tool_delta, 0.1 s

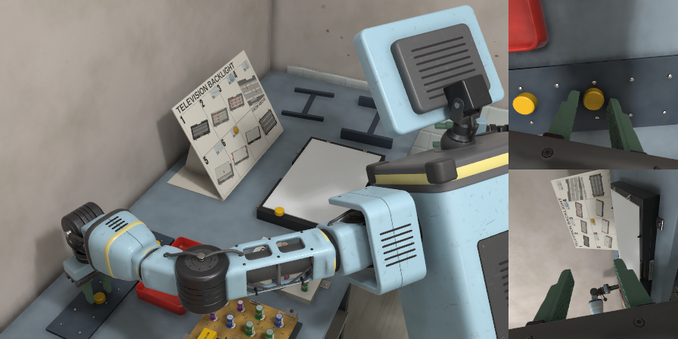R 528 867 1367, -98 8 17, 8 100 -4, 50. L -349 992 889, -1 100 0, -69 -1 -72, 35. Base. Camera 1025, 0 59 81, 100 -1 0

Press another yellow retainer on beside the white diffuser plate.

L500500509500500500500 B500500500
